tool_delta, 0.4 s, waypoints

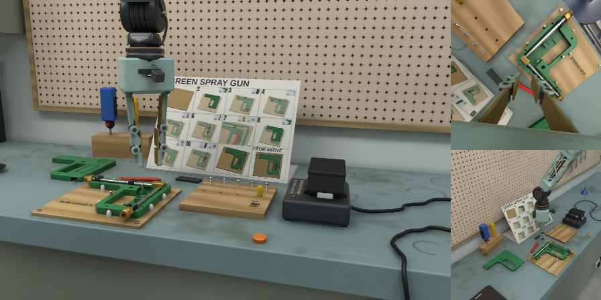R -188 261 989, 0 100 0, -92 0 -40, 34. Camera 349, 0 24 97, 100 -1 0

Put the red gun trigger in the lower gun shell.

R467516499500500448500
